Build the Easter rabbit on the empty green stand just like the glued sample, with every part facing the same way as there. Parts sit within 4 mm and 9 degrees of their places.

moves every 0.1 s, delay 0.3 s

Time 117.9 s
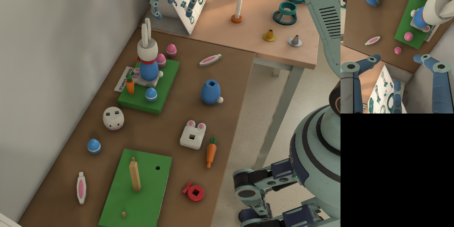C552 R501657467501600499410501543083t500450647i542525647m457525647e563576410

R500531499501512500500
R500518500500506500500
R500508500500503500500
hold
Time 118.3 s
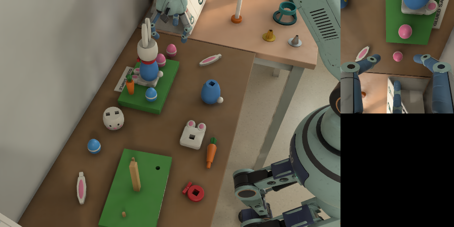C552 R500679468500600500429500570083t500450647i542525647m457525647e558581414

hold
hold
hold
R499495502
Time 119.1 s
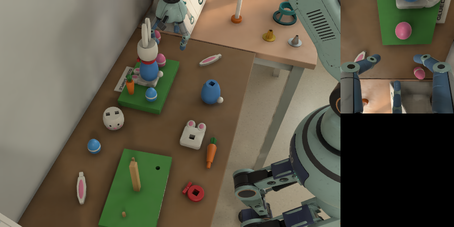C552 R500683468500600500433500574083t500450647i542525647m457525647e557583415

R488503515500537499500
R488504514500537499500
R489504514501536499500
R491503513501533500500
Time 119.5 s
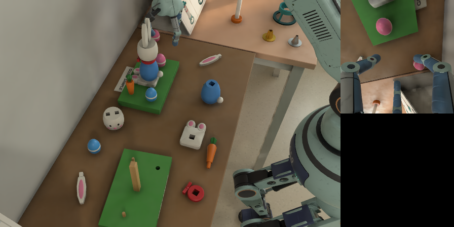C552 R497682473500600500462500593083t500450647i542525647m457525647e555586418

R492503511501528500500
R494503508500518500500
R495502506500509500500
R497501504
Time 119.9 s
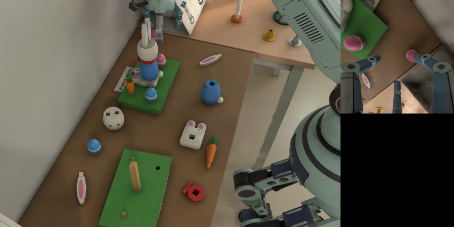C552 R492683480502600500515500599083t500450647i542525647m457525647e551593423

hold
hold
hold
R498497503t500512500i490494500m510494500
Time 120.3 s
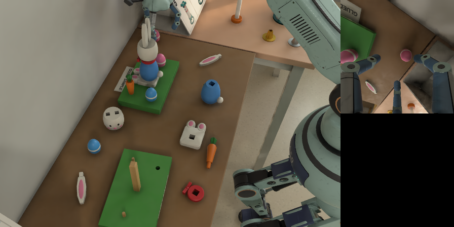C552 R490684482502600499532500595083t500450647i542525647m457525647e550596426

R495495507501499500500
R493494510507495503500t500512500i490494500m510494500
R493495510513491506500t500511500i490494500m510494500
R495497506515489506500t500509498i489494497m511494497
R496502504514489505500t500504500i497498500m504498500
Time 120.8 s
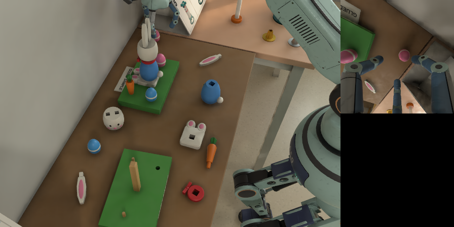C552 R489683484502600500531499595067t500459647i536521647m464521647e549597426

R498505502510492504500t500508498i490494497m510494497
R500506500505497502500t500518494i480488491m521488491
R500504500502499500500t500504499i495497499m505497499
Rt500492503i509505504m491505504
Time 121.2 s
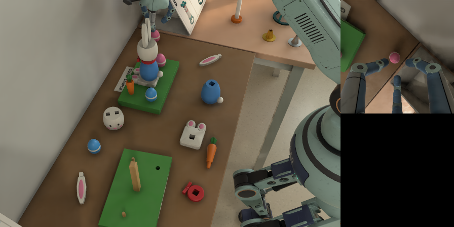C552 R486682488492598519518483597043t500470646i525515645m475515646e552591421

Rt500488504
hold
R500501500500500501500m497502500
R501508500
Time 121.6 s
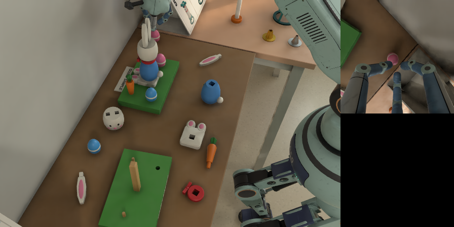C552 R486684488490597523515478596027t500477645i518510644m482510644e552590420

R501516500500501502500
R501523500499501502500
R501524500
R501519500500500501500
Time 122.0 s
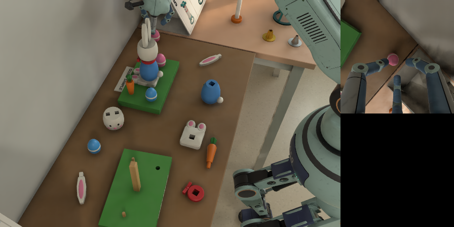C552 R486685488489597523515478596044t500470647i526515647m474515647e552590420

R500511499
R500505499
hold
hold
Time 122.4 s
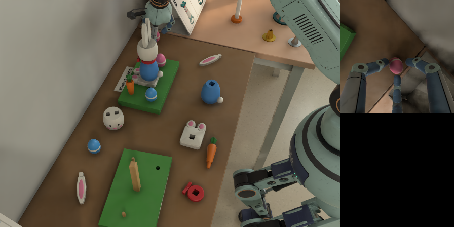C552 R486694488488597523516479596044t500470647i526515647m474515646e550592421

hold
Rt500511500i490495500m510494500
Rt500503499i495497498m504498499
Rt500503500i496498499m503498500
Rt500505500i496497500m504498500
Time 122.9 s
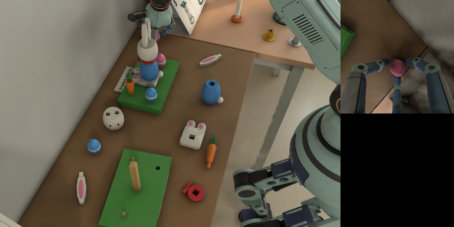C552 R486696488487597523516479596044t500470647i526515647m474515646e550593421

Rt500504501i497498501m503498501
Rt500499500i499499500m501499500
Rt500504498i494496497m506496497
Rt500510495i488493493m512493493
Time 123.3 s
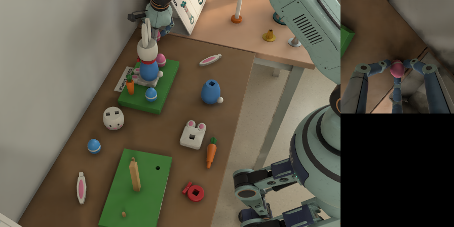C552 R486696488487597523516479596031t500476647i520512646m479512646e550593421

Rt500514494i484491491m516491491
R500496500m515491492
R500488500i485492493
R500475500500499500500m515492493
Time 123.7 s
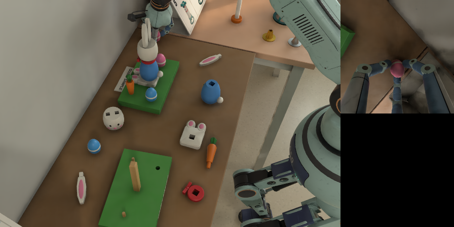C552 R486695488487597523516479596028t500477646i519511646m481511646e550593421

R500461500i486492493
R500450499500499500500
R501446498500499499500
R503446493500498499500
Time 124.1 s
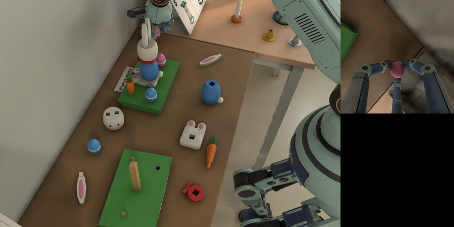C552 R486690488487596523516479597027t500478646i518510646m481511646e552591420

R505448486
R508453476500499500500
R511461466500498499500
R514470458
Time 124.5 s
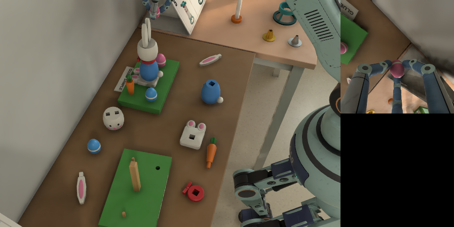C552 R487667486487596523514479597027t500478646i518510646m481511646e557583416

R516480452499499500500
R517487449499498500500
R518492447
R518496446500499499500
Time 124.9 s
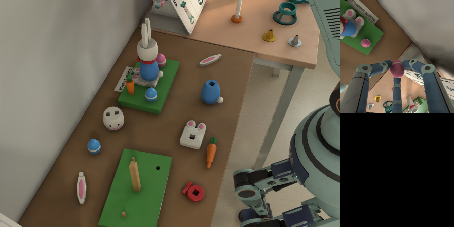C552 R492650472487596523511478597027t500478646i518510646m481511646e566572404

R517498446500498499500
R516500446499498499500
R514501446
R510501445499499499500
